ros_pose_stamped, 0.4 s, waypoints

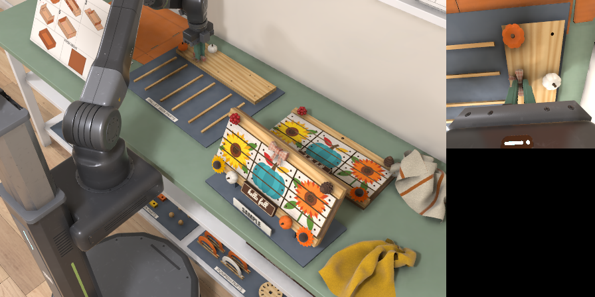R 676 231 45, 0 -1 -100, 100 -4 0, 10. Base. Camera -407 -930 1229, 49 48 -73, 68 -73 -2
pose: {position: {x: 0.6758, y: 0.2309, z: 0.0447}, orientation: {x: 0.722, y: 0.692, z: -0.003, w: 0.004}}
gripper: {position: 0.0103}
base: {forward: 0.0000, left: 0.0000, turn_left: 0.000}

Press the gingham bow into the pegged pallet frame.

pose: {position: {x: 0.6754, y: 0.2304, z: 0.0837}, orientation: {x: 0.725, y: 0.689, z: -0.002, w: 0.005}}
gripper: {position: 0.0000}
base: {forward: 0.0001, left: -0.0002, turn_left: 0.000}
